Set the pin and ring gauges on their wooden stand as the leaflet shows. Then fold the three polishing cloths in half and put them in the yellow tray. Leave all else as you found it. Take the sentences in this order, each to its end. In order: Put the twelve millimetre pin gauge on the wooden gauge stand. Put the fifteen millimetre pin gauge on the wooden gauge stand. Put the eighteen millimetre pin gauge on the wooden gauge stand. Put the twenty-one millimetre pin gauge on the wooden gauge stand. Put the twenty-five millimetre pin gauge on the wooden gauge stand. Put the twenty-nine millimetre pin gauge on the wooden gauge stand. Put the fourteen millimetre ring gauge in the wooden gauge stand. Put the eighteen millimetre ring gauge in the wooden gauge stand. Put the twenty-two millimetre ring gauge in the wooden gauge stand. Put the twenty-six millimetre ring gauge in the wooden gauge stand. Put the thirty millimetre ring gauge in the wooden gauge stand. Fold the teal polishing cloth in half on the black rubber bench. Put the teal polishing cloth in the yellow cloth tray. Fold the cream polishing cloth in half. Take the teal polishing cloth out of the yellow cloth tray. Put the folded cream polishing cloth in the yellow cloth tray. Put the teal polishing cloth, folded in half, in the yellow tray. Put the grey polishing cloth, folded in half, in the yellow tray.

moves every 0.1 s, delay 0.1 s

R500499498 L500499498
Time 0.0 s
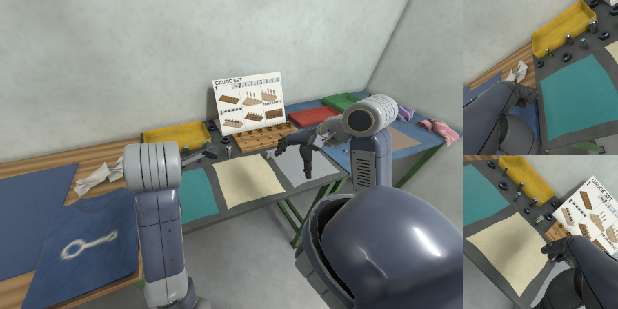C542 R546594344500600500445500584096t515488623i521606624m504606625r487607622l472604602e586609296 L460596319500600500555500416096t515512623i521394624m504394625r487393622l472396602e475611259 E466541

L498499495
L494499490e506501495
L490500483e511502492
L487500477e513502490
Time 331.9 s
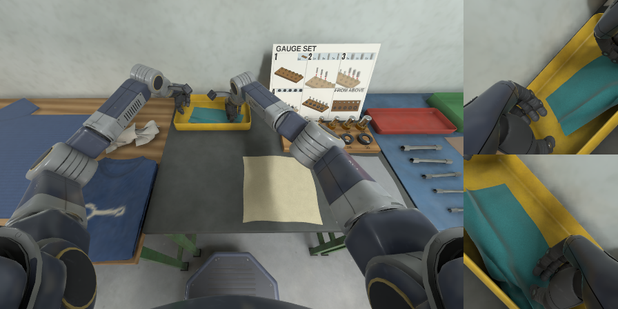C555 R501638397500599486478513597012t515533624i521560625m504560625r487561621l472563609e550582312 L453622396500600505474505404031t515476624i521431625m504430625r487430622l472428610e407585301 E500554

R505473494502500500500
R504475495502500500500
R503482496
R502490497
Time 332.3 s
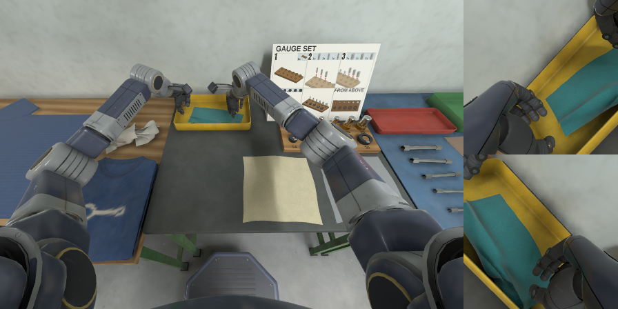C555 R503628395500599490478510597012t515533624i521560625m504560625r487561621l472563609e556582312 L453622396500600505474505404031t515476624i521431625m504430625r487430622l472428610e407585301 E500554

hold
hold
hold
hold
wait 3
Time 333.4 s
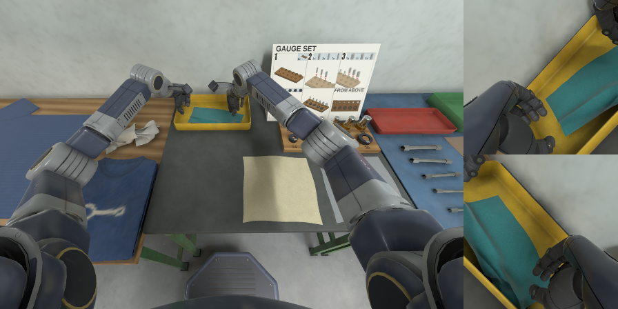C555 R503628396500600490478509597012t515533624i521560625m504560625r487561621l472563609e557582312 L453622396500600505474505404031t515476624i521431625m504430625r487430622l472428610e407585301 E500554

R503515506
R503516506501500500500
R503516504
R502515501
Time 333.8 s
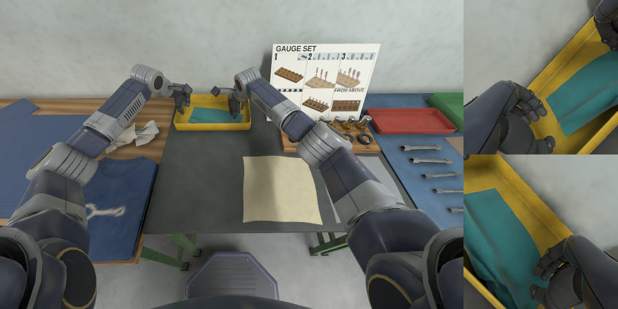C555 R504635399500600491478509597012t515533624i521560625m504560625r487561621l472563609e554583312 L453622396500600505474505404031t515476624i521431625m504430625r487430622l472428610e407585301 E500554

R501512499
R501508499501500500500
R500504501502500500500
R500501503502500500500
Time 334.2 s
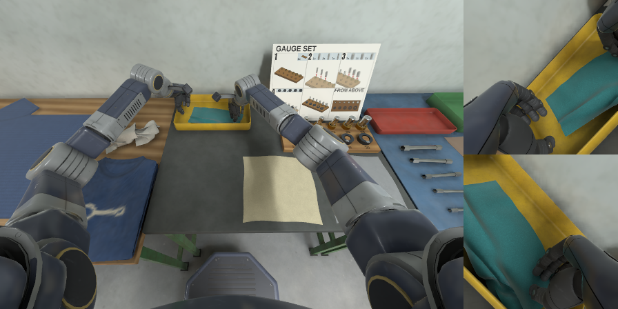C555 R504640400500600492478508597012t515533624i521560625m504560625r487561621l472563609e552585311 L453622396500600505474505404031t515476624i521431625m504430625r487430622l472428610e407585301 E500554

R500500506502500500500
R499500508503500500500 L501499499
R498500509504500500500m500501500
R498500510504500500500t501500500
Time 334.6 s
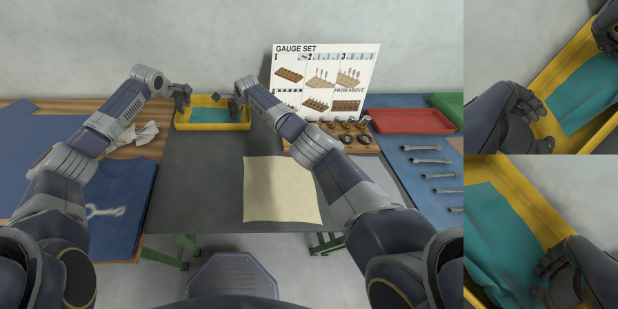C555 R504640404500600496478504597011t515533624i521559625m504560625r487561621l472563609e550584312 L453622397500600505474505404031t515476624i521431625m504430625r487430622l472428610e407585301 E500554

R498500510504500500500i501502500
R498499510505500501500i501502501
R498499509505500501500
R498500508504500500500
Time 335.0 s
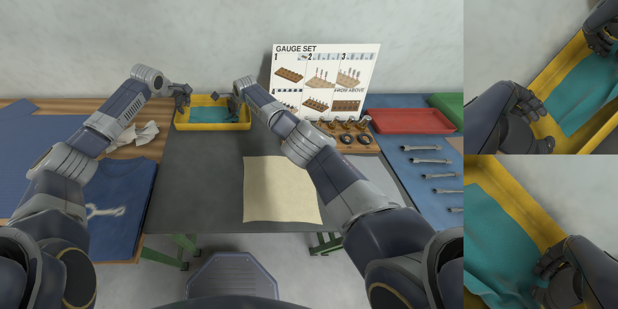C555 R503640409500600502477498597013t515533624i522561626m504561625r487561621l472563609e545581312 L453622397500600505474505404031t515476624i521431625m504430625r487430622l472428610e408585301 E500554

R498500505503500500500t500501501i499499500
R500499503
R502494500502501500500
R502487497503500500500
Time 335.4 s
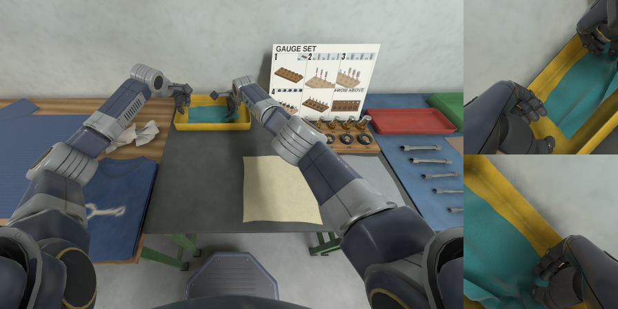C555 R502640412500600505478495597012t515533625i521561626m504561625r487561621l472563609e538578312 L453622397500600505474505404031t515476624i521431625m504430625r487430622l472428610e408585301 E500554

R504478494504500500500t500500499
R504473492504500500500e528500503
R504476493503500500500e519496503
R502482495
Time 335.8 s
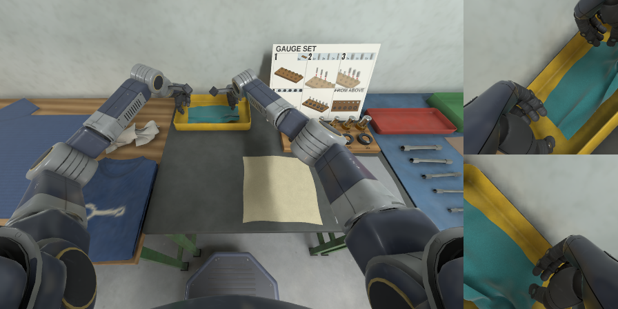C555 R503631411500599511478489597012t516534624i521560626m504561625r487561621l472563609e550581313 L453622396500600505474505404031t515476624i521431625m504430625r487430622l472428610e407585301 E500554

R501490497501500500500
hold
hold
hold
R504496492t499495500i500504499m500504500r500504500l500504500 L504497493500499500500t500504500i500495500m500496500r500495500l500495500
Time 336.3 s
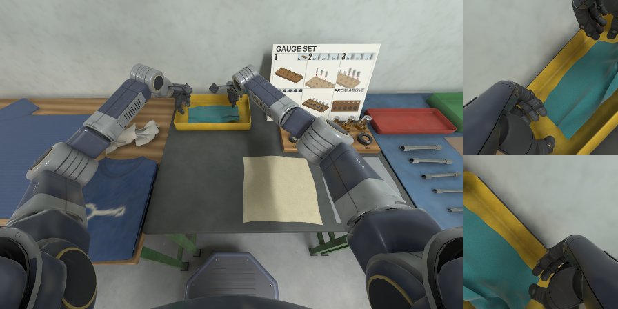C555 R503628410501599512478488597012t516534624i521560626m504561625r487561621l472563609e553580313 L453622396500600505474505404031t515476624i521431625m504430625r487430622l472428610e407585301 E500554

R508493485499501501500t499487500i500512499m500512500r500511500l500511500 L508494487t500513500i500487500m500487500r500488500l501490500
R512491478498502501500t500479500i500520500m500515500r500517500l499517501 L513492482500498500500t500520500i500480500m500481500r500485501l501483499
R514489472498503500500t500475500i500525500m500519500r500522501l499521500 L517490478500497500500m500484500r500485500
R517488468499503500500t500481500i500518500m500519500l501516499 L519489475500496500500r500490499e497499498
